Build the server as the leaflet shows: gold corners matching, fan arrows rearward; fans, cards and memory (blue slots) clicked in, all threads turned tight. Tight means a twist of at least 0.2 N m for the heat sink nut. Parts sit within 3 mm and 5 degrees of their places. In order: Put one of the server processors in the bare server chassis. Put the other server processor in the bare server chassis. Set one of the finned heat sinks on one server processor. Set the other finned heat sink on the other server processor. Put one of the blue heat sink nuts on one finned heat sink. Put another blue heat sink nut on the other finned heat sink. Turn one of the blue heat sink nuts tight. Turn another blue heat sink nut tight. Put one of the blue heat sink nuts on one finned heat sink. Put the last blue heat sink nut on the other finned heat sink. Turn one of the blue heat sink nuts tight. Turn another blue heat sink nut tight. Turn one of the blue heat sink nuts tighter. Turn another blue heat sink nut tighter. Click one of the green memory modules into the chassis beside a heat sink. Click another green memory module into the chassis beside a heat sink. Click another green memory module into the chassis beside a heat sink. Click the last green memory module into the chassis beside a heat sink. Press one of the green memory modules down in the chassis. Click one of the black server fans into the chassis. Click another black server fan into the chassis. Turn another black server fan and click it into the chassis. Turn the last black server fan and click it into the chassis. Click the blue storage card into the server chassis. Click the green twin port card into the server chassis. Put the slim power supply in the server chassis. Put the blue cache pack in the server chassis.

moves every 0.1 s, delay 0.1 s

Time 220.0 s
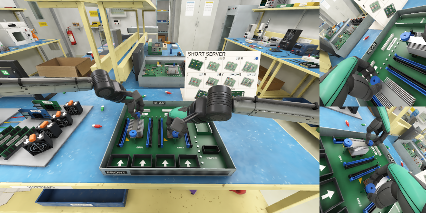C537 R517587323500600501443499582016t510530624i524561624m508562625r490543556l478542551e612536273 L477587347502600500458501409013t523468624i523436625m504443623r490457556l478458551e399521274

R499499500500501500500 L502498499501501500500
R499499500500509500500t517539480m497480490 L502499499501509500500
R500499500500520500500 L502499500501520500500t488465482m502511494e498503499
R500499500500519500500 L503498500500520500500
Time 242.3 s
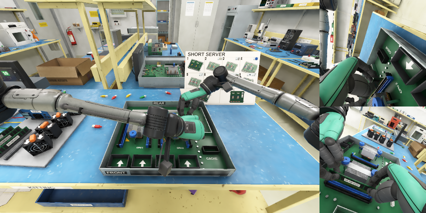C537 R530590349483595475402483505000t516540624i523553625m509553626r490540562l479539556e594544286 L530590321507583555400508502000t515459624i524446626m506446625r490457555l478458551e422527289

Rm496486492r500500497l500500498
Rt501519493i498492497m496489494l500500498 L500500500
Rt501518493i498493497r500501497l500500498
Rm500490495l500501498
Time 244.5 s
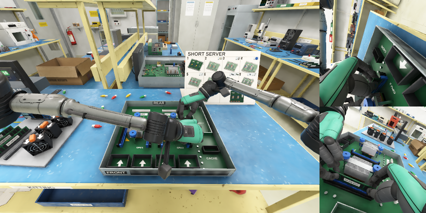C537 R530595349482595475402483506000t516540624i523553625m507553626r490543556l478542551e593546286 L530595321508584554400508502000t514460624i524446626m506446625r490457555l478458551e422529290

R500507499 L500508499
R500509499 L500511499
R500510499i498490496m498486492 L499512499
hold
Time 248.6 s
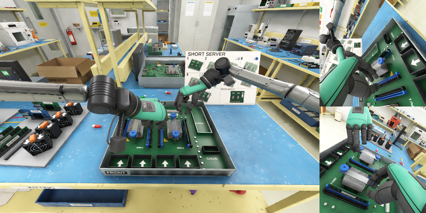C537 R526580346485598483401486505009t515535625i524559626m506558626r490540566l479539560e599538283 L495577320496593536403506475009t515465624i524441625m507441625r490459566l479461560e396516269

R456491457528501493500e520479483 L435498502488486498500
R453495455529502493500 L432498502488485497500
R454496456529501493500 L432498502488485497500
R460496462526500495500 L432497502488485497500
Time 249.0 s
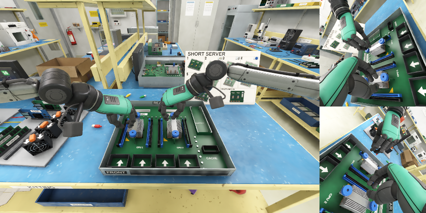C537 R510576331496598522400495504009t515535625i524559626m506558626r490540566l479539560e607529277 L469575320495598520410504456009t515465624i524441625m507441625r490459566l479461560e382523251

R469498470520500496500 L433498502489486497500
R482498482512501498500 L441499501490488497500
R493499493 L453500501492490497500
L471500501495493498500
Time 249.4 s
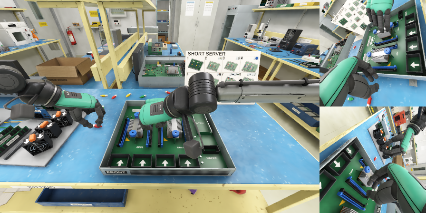C537 R497574319502587549400500504009t515535625i524559626m506558626r490540566l479539560e603523280 L443574320498600504420501440009t515465624i524441625m507441625r490459566l479461560e377531236

L488500501
hold
L500500500
hold
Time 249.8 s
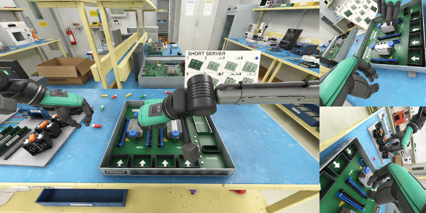C537 R496574319502587550400500504009t515535625i524559626m506558626r490540566l479539560e602523280 L436574320500600500424500435009t515465624i524441625m507441625r490459566l479461560e376533233

hold
hold
B500503500
B499509500
B499515500
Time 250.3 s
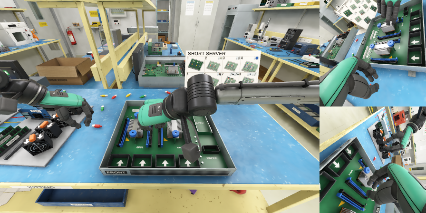C537 R496574319502587550400500504009t515535625i524559626m506558626r490540566l479539560e602523280 L435574320500600500424500435009t515465624i524441625m507441625r490459566l479461560e375533233

B499521500
B499527501
B498532501
B497537500
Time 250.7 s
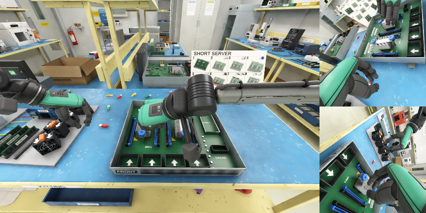C537 R496574319502587550400500504009t515535625i524559626m506558626r490540566l479539560e604523280 L436574320500600500424500435009t515465624i524441625m507441625r490459566l479461560e377533233

B497541500
B497546500
B497549501
B497553501
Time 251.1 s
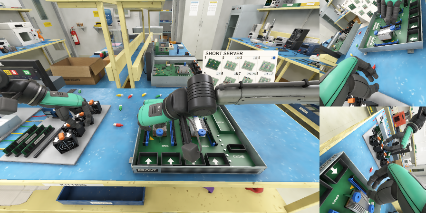C537 R496574319502587550400500504009t515535625i524559626m506558626r490540566l479539560e605523280 L436574320500600500424500435009t515465624i524441625m507441625r490459566l479461560e378533233

B496556501
B496558501
B496560501
B496562501
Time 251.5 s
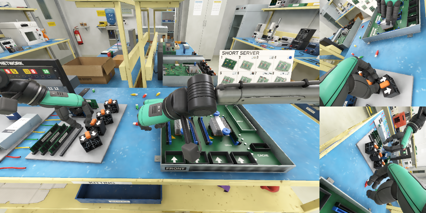C537 R496574319502587550400500504009t515535625i524559626m506558626r490540566l479539560e606523280 L436574320500600500424500435009t515465624i524441625m507441625r490459566l479461560e379533233

B496563500
B496562500
B496562501
B496561501
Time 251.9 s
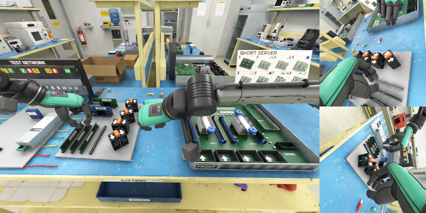C537 R496574319502587550400500504009t515535625i524559626m506558626r490540566l479539560e606523280 L436574320500600500424500435009t515465624i524441625m507441625r490459566l479461560e379533233

B496559501
B497557501
B497555501
B497552500
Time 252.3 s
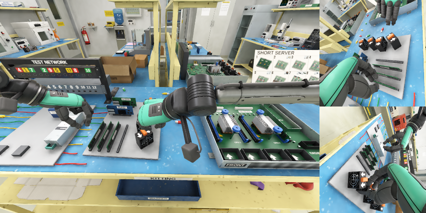C537 R496574319502587550400500504009t515535625i524559626m506558626r490540566l479539560e606523280 L436574320500600500424500435009t515465624i524441625m507441625r490459566l479461560e379533233

B497548500
B497544501
B497540501
B498535500
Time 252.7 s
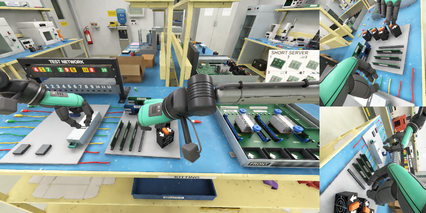C537 R496574319502587550400500504009t515535625i524559626m506558626r490540566l479539560e605523280 L436574320500600500424500435009t515465624i524441625m507441625r490459566l479461560e378533233

B498530500
B498524501
B499518501
B500512500
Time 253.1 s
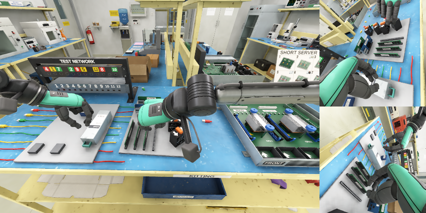C537 R497574319502587550400500504009t515535625i524559626m506558626r490540566l479539560e604523280 L436574320500600500424500435009t515465624i524441625m507441625r490459566l479461560e377533233

B500507500
hold
hold
hold
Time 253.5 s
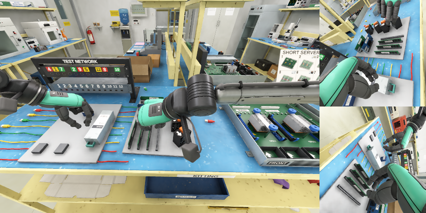C537 R496574319502587550400500504009t515535625i524559626m506558626r490540566l479539560e603523280 L436574320500600500424500435009t515465624i524441625m507441625r490459566l479461560e376533233

R494513500t500497500i500503500m501503500
R488527500500501500500
R485532499i500502500
R487527499501501500500
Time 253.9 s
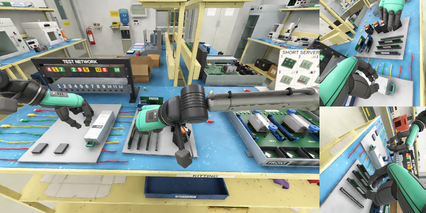C537 R493581319502587549400500505013t515533625i524561626m507561626r490540566l479539560e600526282 L436574320500600500424500435009t515465624i524441625m507441625r490459566l479461560e376533233

R493517499
hold
hold
R500499500
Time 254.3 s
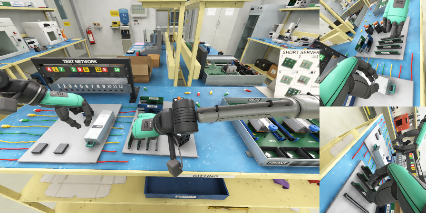C537 R491587319503586550400500505014t515532625i524561626m507561626r490540566l479539560e597530285 L436574320500600500424500435009t515465624i524441625m507441625r490459566l479461560e376533233

R500500500
R499507501
R498514501499501500500
R498518500
R499519500e497509502
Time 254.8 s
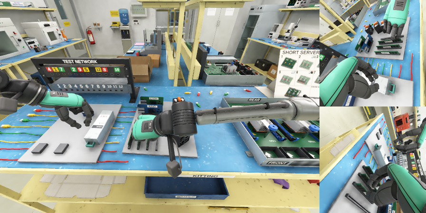C537 R490590319503587550400500506014t515532625i524561626m507561626r490540566l479539560e596532285 L436574320500600500424500435009t515465624i524441625m507441625r490459566l479461560e376533233

R499516500e497507502
R500512500e499506501
R500507499e501505500
Re501501500
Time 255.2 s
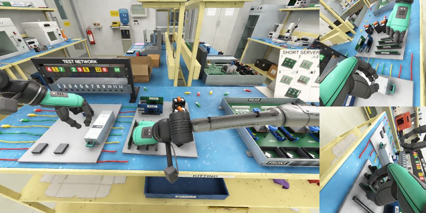C537 R490597319503587549400500506014t515532625i524561626m507561626r490540566l479539560e595535286 L436574320500600500424500435009t515465624i524441625m507441625r490459566l479461560e376533233

hold
hold
Rm500500499
hold
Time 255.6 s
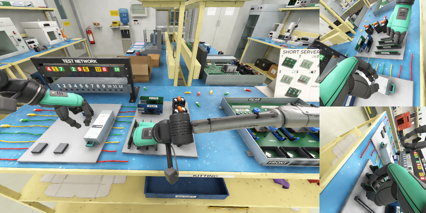C538 R490597319503587549400500506014t515532625i524561626m507561626r490540566l479539560e595535286 L436574320500600500424500435009t515465624i524441625m507441625r490459566l479461560e376533233

R500499500
R499499500
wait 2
Rm500501501
hold
Rt500506500i500494500m500496501 L508498504500502499500t500503500i500498500m500497500
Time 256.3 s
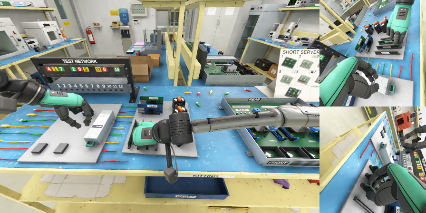C538 R490597319503587549400500506014t515532625i524561626m507560625r490540566l479539560e595535286 L436574320500600500424500435009t515465624i524441625m507441625r490459566l479461560e376533233

Rm500495500 L521496510499506497500
Rt500506500i500494500m500494500 L536494518499510496500i500498500
Rt500506500i500494500m500494500 L547493524498513495500
Rt500501500i500495500m500494500 L554492528498514494500e524480553
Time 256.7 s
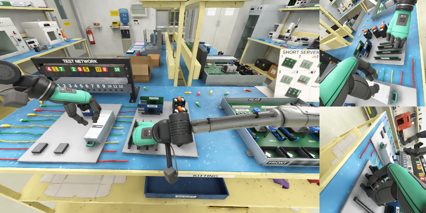C537 R490597319503587550400500506004t515537625i524556626m507556626r490540566l479539560e595535286 L444572324503600499419502441014t515468624i524439625m507438625r490459566l479461560e378530241

Rt501510497i499495498m499496498r500500499l500500499 L556491529497515493500e530482554
R500495501t502520492i498492496m499493495r500500497l500500497 L556490528497515493500
R501485500t503529487i497489494m499490493l501500497 L556492528497515494500
R501468500t503526487r500500497 L556491528497515494500
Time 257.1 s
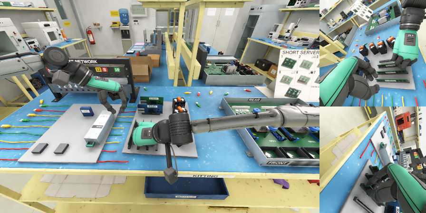C537 R490597319503587549400500506000t515539625i524553626m506554626r490540565l478539558e595535286 L466569335511599492409507459014t515468624i524438625m507438625r490459566l479461560e389523264

R502454500t503526488i496487494m499487493r500500497l501501498 L557491528497515494500e553502547
R511449502500499500500t503525489m498486493l501501498 L556491528496515494500e561506544
R528455504500497500500r500500497l500500498 L556490528496515495500e570511539
R540468506500496500500r500500497l500500498 L550493525496513496500e573516532
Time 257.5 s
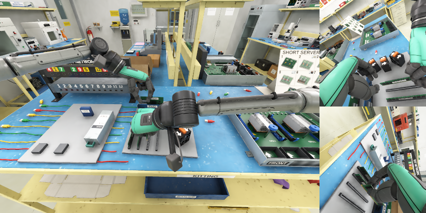C537 R492580320503587550400500506000t515540624i523554625m509554625r490540561l479540555e598526284 L490565347517597483403514480014t515468624i524438625m507438625r490459566l479461560e411524284

R540481507500496500500 L542493520498511497500e569514521
R529492504500497500500r500501497l500501498 L527496513498507498500e553511510
R513498502 L511498506
hold
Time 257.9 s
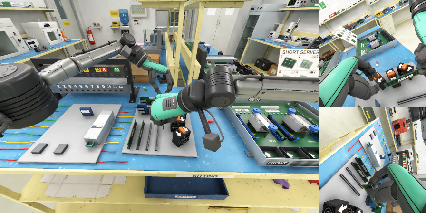C537 R506571322500587550400500501000t515540624i522554625m508554625r490540558l479540553e609524273 L507562355518595475402518496014t515468624i524438625m507438625r490459566l479461560e439530294

Rr499501499l500501499
hold
hold
Ri499487495m497486492r500502499
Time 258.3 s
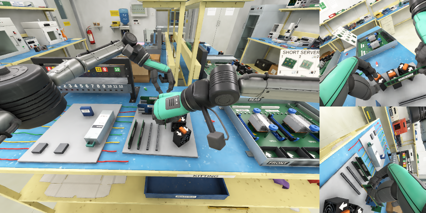C538 R507571322500587550400500500000t515540624i522554625m508554625r490541557l478541552e611524273 L508562355519595475402518495014t515468624i524438625m507438625r490459566l479461560e441530294

R501500500
R501500500
hold
Ri496489496
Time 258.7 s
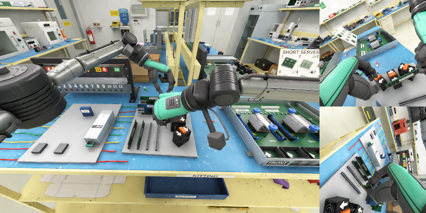C538 R507571322500587550400500500000t515540624i525553625m509554625r490543556l478542551e611524272 L508562355518595475402518495014t515468624i524438625m507438625r490459566l479461560e441530294

R500500499
hold
B500495500
B501487500
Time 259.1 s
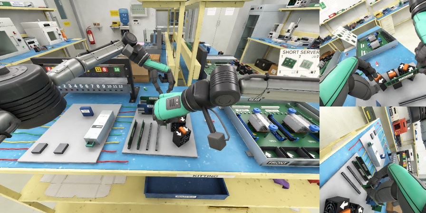C538 R507571322500587550400500500000t515540624i524553626m509554625r490543556l478542551e611524272 L507562355518595475402518495014t515468624i524438625m507438625r490459566l479461560e441530294

B502476499
L505500500500500500500 B504467499
B504458499
L503500500 B505451499
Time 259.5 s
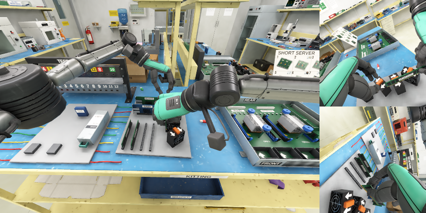C537 R507571322501587550400500500000t515540624i524553626m509554625r490543556l478542551e612524273 L508562355519595475402518495014t515468624i524438625m507438625r490459566l479461560e442530294

B505444498
Rt504526489m496485492 B506439498
B506435498
B507433498
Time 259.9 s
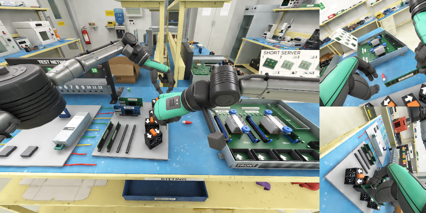C537 R507571322500587550400500500000t515540624i524553626m508554625r490543556l478542551e611524272 L508562355519595475402519495014t515468624i524438625m507438625r490459566l479461560e441530294

Rt504526488i497488494m501489493 B507432498
B506433498
B506435498
Ri498487495m498487493 B506439498
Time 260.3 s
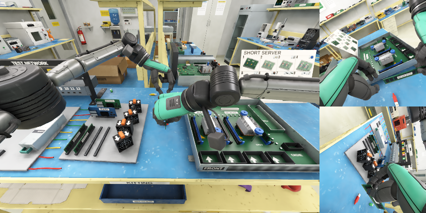C538 R507571322500587550400500500000t516540624i523554626m507553625r490543556l478542551e611524272 L508562355519595475402518495014t515468624i524438625m507438625r490459566l479461560e440530294

B505444498
B504451499
Rt502525489i497486494m503491495 B504458499
B504467499
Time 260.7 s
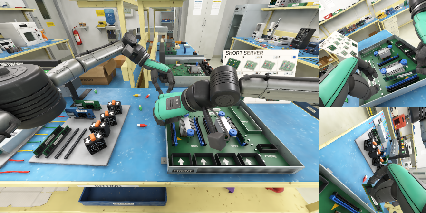C538 R507571322500587550400500500000t516540624i524555626m501551624r490543556l478542551e610524272 L507562355519595475402518495014t515468624i524438625m507438625r490459566l479461560e440530294

B503476499
B501486500
Rt500525489m501489494
hold
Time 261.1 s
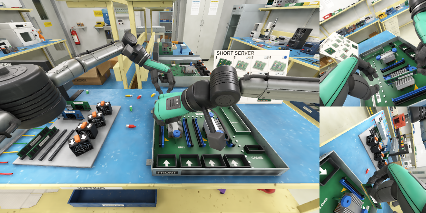C538 R507571322500587550400500500000t517540624i525554626m504553625r490543556l478542551e610524272 L507562355519595475402518495014t515468624i524438625m507438625r490459566l479461560e440530294

hold
hold
hold
hold
